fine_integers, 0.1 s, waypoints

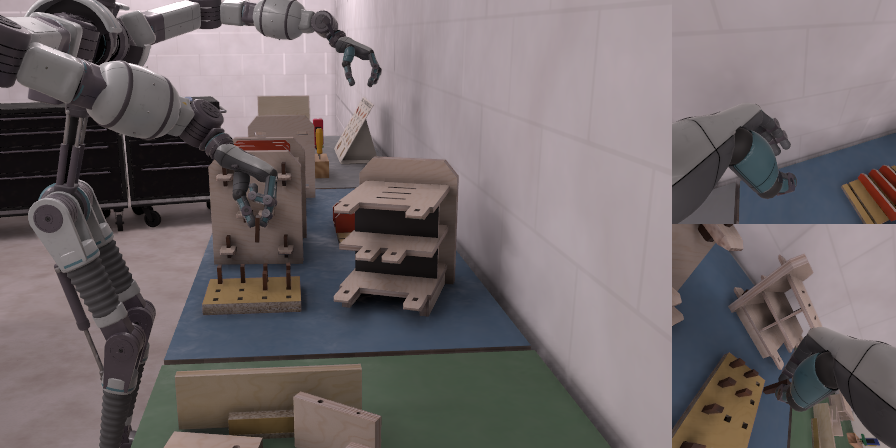R 483 -553 181, 2 -45 -89, 99 -13 9, 0, tips 21 46 153, 24 70 155, 9 56 78. L 811 356 416, -1 -47 -88, -100 2 -1, 42, tips 21 -27 153, 34 -89 154, 9 -89 154. Base. Camera 549 -2011 565, 7 96 -26, 100 -8 -1
48288,-55337,18147,20832,17891,-3985,0,2129,4634,15256,2437,7011,15472,884,5595,7834,81144,35575,41562,19227,-19717,4874,4190,2097,-2657,15330,3384,-8897,15441,948,-8877,15410,0,0,0

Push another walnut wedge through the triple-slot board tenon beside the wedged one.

51505,-52571,22147,21231,17559,-4466,0,2333,6021,14811,2685,5664,14975,884,5600,7828,81173,35605,41544,19226,-19716,4879,4141,2114,-2664,15332,3381,-8903,15439,965,-8856,15482,0,7,0
